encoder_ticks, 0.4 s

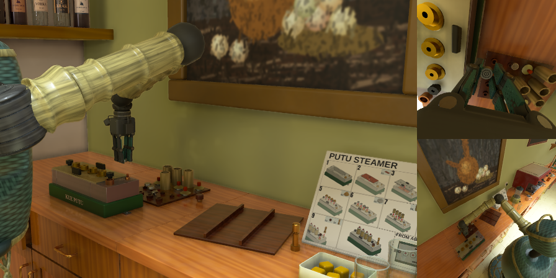R joints 110 4 65 94 -70 -67 -5, 664 208 149, 0 0 -100, 100 -6 0, 23. Torso joints 727. Base. Camera -324 -1175 536, 71 68 -19, 69 -72 1
3297,2099,2793,3122,1249,1288,1994,23,727,0,0,2048

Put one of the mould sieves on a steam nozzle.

3324,2030,2836,3126,1281,1274,2039,19,727,0,0,2048
